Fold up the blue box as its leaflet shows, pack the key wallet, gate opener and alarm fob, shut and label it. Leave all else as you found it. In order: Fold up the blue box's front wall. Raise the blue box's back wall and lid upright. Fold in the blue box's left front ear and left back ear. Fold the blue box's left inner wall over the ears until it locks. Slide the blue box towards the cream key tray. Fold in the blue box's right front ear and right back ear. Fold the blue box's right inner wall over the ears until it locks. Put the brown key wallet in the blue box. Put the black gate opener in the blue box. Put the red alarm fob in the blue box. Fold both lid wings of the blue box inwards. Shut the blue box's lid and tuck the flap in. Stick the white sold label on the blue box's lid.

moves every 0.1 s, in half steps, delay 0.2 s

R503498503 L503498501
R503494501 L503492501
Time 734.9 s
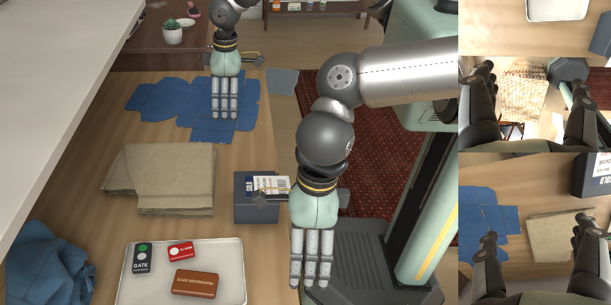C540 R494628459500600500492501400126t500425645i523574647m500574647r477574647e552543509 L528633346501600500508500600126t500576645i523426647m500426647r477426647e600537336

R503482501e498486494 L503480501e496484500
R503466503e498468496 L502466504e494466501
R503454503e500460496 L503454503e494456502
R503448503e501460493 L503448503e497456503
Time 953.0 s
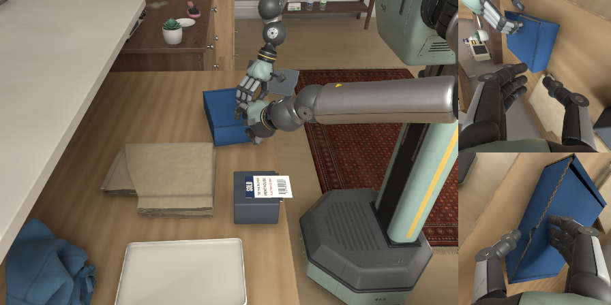C540 R515662509469590470435457437047t500467645i523531646m500531646r477533647e554592606 L510643451465559573521581445024t500522644i523480646m500480646r477480646e598568364

R504424500r500499500e463424470 L565506418521474504500
R504428505502496499500e469422472 L566506415521474504500
R493454509504482498500r500501500e480446478 L564508416523474503500e584504503
R485482515507470497500t500501500i500499500m500499500r500499500 L563508419522476501500e570504507
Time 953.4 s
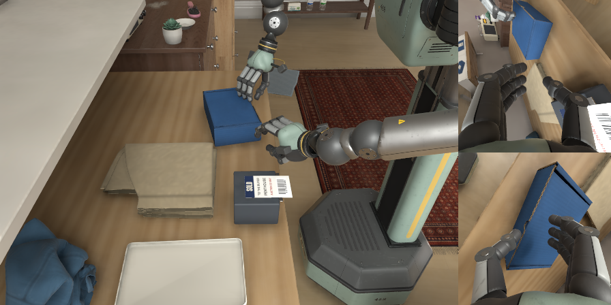C540 R515650509470591470436458436047t500467645i523532646m500531647r477530646e551579606 L525644430447545572528589465027t500523645i523478646m500478646r477479647e633571358

R480492519507464497500r500499500 L560508420520476502500e549494507
R480492519507462497500t500502500m500498500 L562510421520474502500e536488508
R481492517509464496500 L557514430519474503500e522494506
R482492514510464498500t500507499i500497500m500496499r500497500 L545520448515476504500e490498498
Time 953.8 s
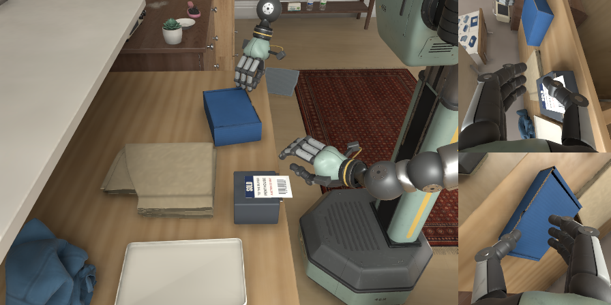C540 R512645512478593469451462421046t500468645i523531646m500531647r477530646e551574608 L538645411433533567532594486028t500523645i523478646m500478646r477479647e651569361

R482492514508462499500t500501500i500498500m500498500r500499500e476464460 L522538480506476504500e450504484
R481492517507464497500t500504499i500498500m500497499r500498500e476456458 L503554512498476501500e415516480
R481492517507464497500t500499500m500499500e474450450 L490562528494474501500e391530479
R483492516509464496500t500502500e475456446 L490554528492476501500e392536485
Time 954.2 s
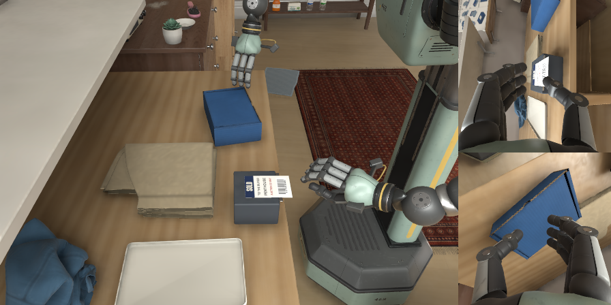C540 R508643515489595471475469408039t500471645i523529646m500528646r477528646e549566605 L545652402421526555531595499028t500523645i523478646m500478646r477479647e647568360

R483492516510464498500t500506499i500498500m500498500r500497500e474460439 L496530517e423526494
R485492515508464499500t500501500i500497500r500498500e476462438 L502510506500496500500
R486490517508462499500t500502500i500499500e476464434 L503498501500498500500
R486492517508462499500t500505499i500497500m500496500r500497500e476470428
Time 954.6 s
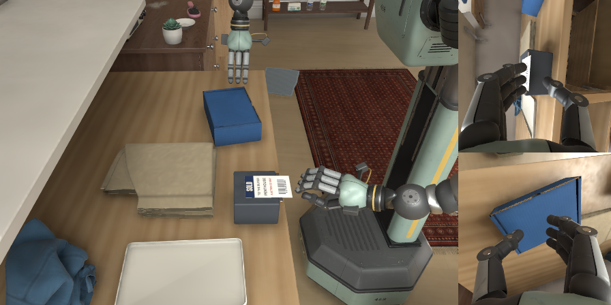C540 R503641518498597476501476403035t500474644i523528646m500527646r477527646e547557600 L543661406415528544531595499028t500523645i523478646m500478646r477479647e635572359

R485494515508464499500t500499500m500499500r500499500e476472423
R483496516508464499500t500502500i500498500m500499500r500498500e480466422 L502500504
R483496516509464501500t500498501e482470421
R486496517508464503500t500500501
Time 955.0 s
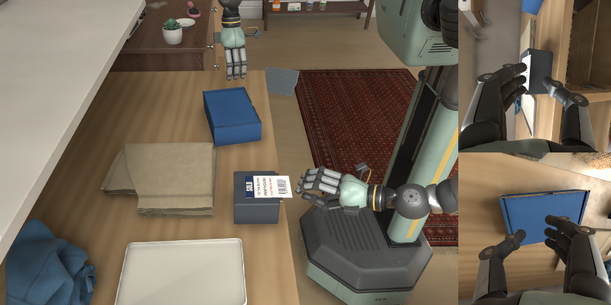C540 R499639521506598482528481406031t500476644i523525646m500524646r477525646e545549592 L543661406414528543531595499028t500523645i523478646m500478646r477479647e635571359

R487496516506464504500t500506499i500497500m500497500r500497500
R486498519506464504500t500501500m500498500r500498500
R484500520507464506500t500503499i500499500
R486502517505464507500t500506498i500497499m500497499r500496499
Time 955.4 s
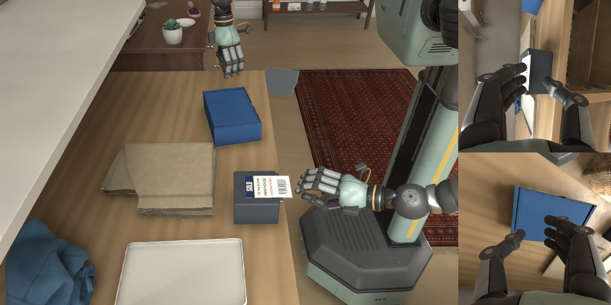C540 R495638524508599489553487416028t500477644i523524646m500523646r477523646e544544585 L543661406414528543531595499028t500523645i523478646m500478646r477479647e635571359

R487502516503462507500t500499500i500501500m500501500r500501500
R487502516503464507500t500502500i500499500m500499500r500499500
R486504519504464509500t500498502i500500501m500500501r500500501
R486504519504462509500t500498501i500501500m500501500r500501500
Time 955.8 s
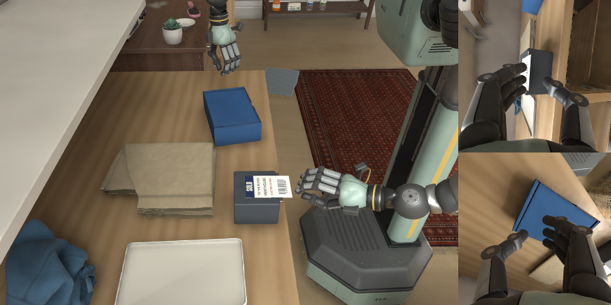C540 R491638527505600494573492432023t500480643i523522646m500521646r477521646e544542583 L543661406414528543531595499028t500523645i523478646m500478646r477479647e635571359

R487502516504464509500t500505499i500497500m500497500r500497500
R486502517502464510500t500501500i500499500m500499500r500499500
R486504519501464508500i500501500m500500501r500500501e493496457
R487504521503464507500t500505498i500498499m500497499r500497499e491500458
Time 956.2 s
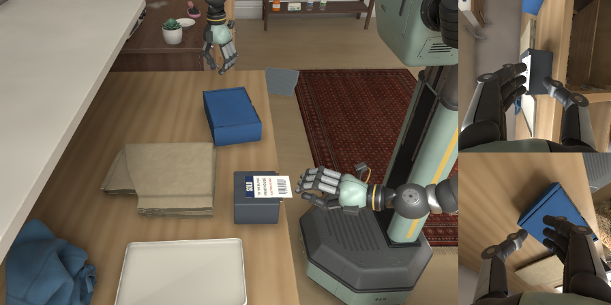C540 R487638530500600497589499455025t500479644i523522646m500522646r477521646e545540582 L543661406414528543531595499028t500523645i523478646m500478646r477479647e635571359

R487502516504464509500t500500501i500499500m500499500r500499500e489516468
R486504519504464509500t500500501i500496501m500496500r500497500e488520472
R487504521502464510500i500497501
R484502520502464510500t500502500i500499500m500499500r500499500
